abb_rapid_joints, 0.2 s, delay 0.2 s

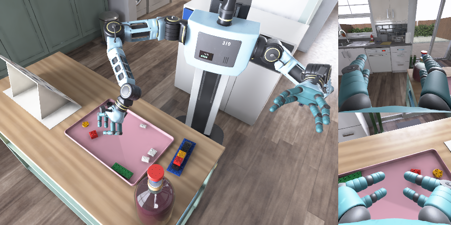R joints 93 60 -113 104 -140 67 6, 579 -362 869, 57 -37 -74, -55 -83 0, 32, tips 19 -24 109, 19 24 109, -19 24 109, -19 -24 109. L joints 12 63 18 132 -121 49 -71, 528 291 1214, 95 -30 -7, -31 -95 -6, 112, tips 19 66 131, 19 -66 131, -19 -66 131, -19 66 131. Torso joints 653. Base. Camera 1054 50 1660, -65 -17 -74, -32 94 6
T_ROB_R: MoveAbsJ [93.0,60.1,-112.9,104.4,-139.7,67.3,5.8], vmax, fine, tool0;
T_ROB_R: g_MoveTo 31.7;
T_ROB_R: Set_thumb [18.6,-24.1,108.8];
T_ROB_R: Set_index [18.6,23.8,109.1];
T_ROB_R: Set_middle [-18.6,24.3,109.4];
T_ROB_R: Set_ring [-18.6,-23.5,108.9];
T_ROB_L: MoveAbsJ [12.4,62.8,18.5,131.9,-121.1,49.4,-70.9], vmax, fine, tool0;
T_ROB_L: g_MoveTo 111.7;
T_ROB_L: Set_thumb [18.6,66.1,131.0];
T_ROB_L: Set_index [18.6,-66.1,131.0];
T_ROB_L: Set_middle [-18.6,-66.1,131.0];
T_ROB_L: Set_ring [-18.6,66.2,131.0];
Set_torso [652.5];
Set_base [0.0,0.0,0.0];

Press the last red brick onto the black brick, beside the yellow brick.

T_ROB_R: MoveAbsJ [90.8,63.8,-114.7,94.2,-139.5,59.7,3.7], vmax, fine, tool0;
T_ROB_R: g_MoveTo 31.9;
T_ROB_R: Set_thumb [18.6,-23.6,109.1];
T_ROB_R: Set_index [18.6,23.7,109.6];
T_ROB_R: Set_middle [-18.6,23.8,109.4];
T_ROB_R: Set_ring [-18.6,-23.8,109.1];
T_ROB_L: MoveAbsJ [12.5,62.9,18.4,131.9,-121.1,49.4,-70.9], vmax, fine, tool0;
Set_base [-0.1,0.0,0.0];
